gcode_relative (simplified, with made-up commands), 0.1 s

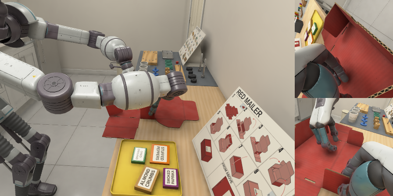R 842 -111 906, -33 0 -94, 0 100 0, 0, tips 21 49 153, 29 67 154, 6 66 154. L 751 51 891, 44 13 -89, 1 99 15, 30, tips 22 -32 154, 30 -82 155, 6 -84 155. Base. Camera 847 -1011 1460, -3 88 -47, 100 4 3

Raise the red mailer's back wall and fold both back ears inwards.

T1 G91 G1 X0.4 Y0.2 Z0.2
T2 G91 G1 X0.0 Y0.0 Z0.0 A0.0 B0.0 C0.0 S35.3
T2 M100 (index) 0.0 -1.4 0.1
